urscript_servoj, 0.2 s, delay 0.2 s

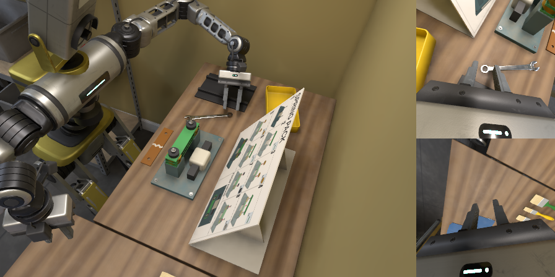R joints 150 86 -120 125 -69 112 93, 286 -353 166, 0 0 -100, 77 64 0, 32. L joints 75 86 -81 109 -58 59 -59, 407 295 41, 22 -62 -75, -94 -34 0, 34. Torso joints 360. Base. Camera 677 -447 823, -27 57 -78, 89 46 2
servoj([2.6212, 1.5011, -2.1024, 2.1864, -1.1995, 1.9461, 1.6160]) # right
rq_move(180) # right
servoj([1.3089, 1.5051, -1.4207, 1.9029, -1.0138, 1.0246, -1.0323]) # left
rq_move(176) # left
set_torso([0.360])
set_base([0.000, 0.000, 0.0000])

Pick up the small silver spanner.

servoj([1.3750, 1.5093, -1.3531, 2.1829, -1.5329, 1.1000, -0.0513]) # left
set_base([0.000, 0.000, -0.0001])
